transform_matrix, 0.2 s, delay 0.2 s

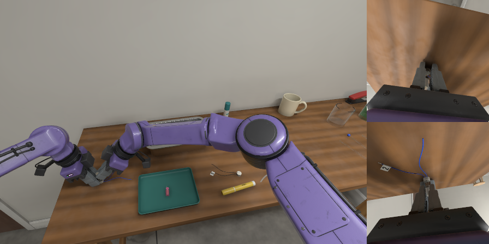R 542 180 44, 0 69 -72, -100 0 0, 11. L 542 212 16, 0 -26 -97, 100 -1 1, 16. Base. Head -11 39. Camera 134 -17 557, 76 -15 -63, -20 -98 0
right matrix: -0.005 -1.000 0.001 0.542 -0.723 0.004 0.690 0.180 -0.690 0.003 -0.724 0.044; gripper: 0.011
left matrix: 0.014 1.000 0.002 0.542 0.965 -0.013 -0.261 0.212 -0.261 0.006 -0.965 0.016; gripper: 0.016
base: 0.000 0.000 0.000
head: -0.197 0.677

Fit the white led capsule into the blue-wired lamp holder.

right matrix: -0.005 -1.000 0.001 0.542 -0.723 0.004 0.690 0.180 -0.690 0.003 -0.723 0.041; gripper: 0.006
left gripper: 0.012
